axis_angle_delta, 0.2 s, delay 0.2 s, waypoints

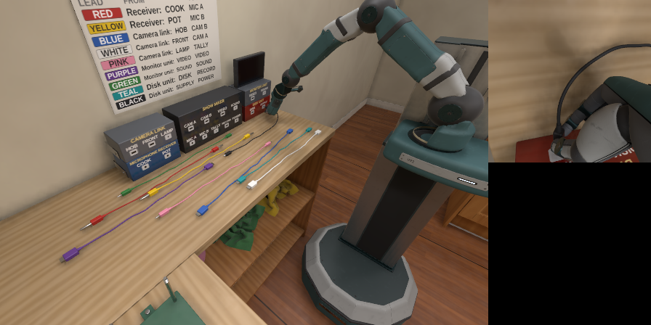R -14 -673 40, -48 -76 -44, 58 11 -81, 1, tips 17 35 124, 17 57 125, 6 45 63. Base. Camera 880 -37 540, -59 -53 -62, -67 75 0

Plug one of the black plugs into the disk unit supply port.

position: 0.0 -0.6 0.0; rotation: -0.54 0.40 0.74 2.7; gripper: 0.0; thumb: 0.0 1.1 -0.4; index: 0.1 -1.1 -0.4; middle: 0.0 0.0 0.0
base: -0.1 0.0 0.0
